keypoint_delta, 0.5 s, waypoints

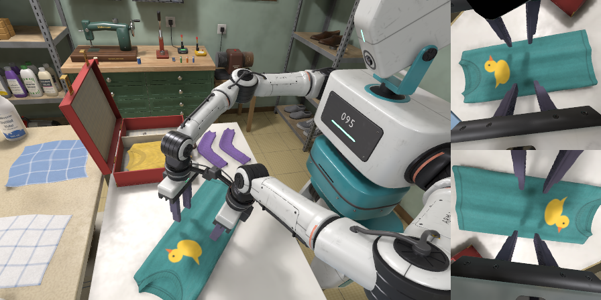R -91 617 448, 0 100 0, -44 0 -90, 44. L 24 618 391, -24 96 12, 44 0 90, 44. Base. Camera 681, 4 63 78, 100 -7 0

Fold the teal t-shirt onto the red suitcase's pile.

R501543499500500500500500500 L501541499500500500500500500 B500500500
